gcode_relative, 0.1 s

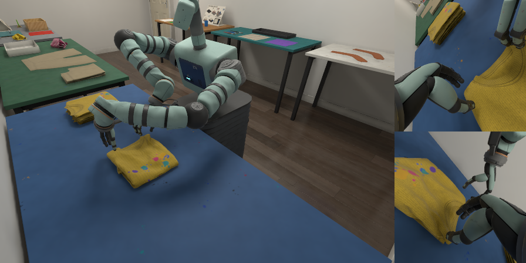R 475 106 65, 15 0 -99, 99 4 15, 40, tips 12 14 104, 18 66 105, 3 66 105. L 626 110 67, 0 15 -99, -6 99 15, 41, tips 12 -12 104, 18 -66 105, 4 -66 106. Base. Camera 785 815 582, -53 -63 -57, -77 64 0

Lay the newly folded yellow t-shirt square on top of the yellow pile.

T1 G91 G1 X0.0 Y0.0 Z0.0 A0.0 B0.0 C0.0 S39.9
T2 G91 G1 X-0.4 Y-1.1 Z-0.7 A0.0 B0.0 C0.0 S41.4
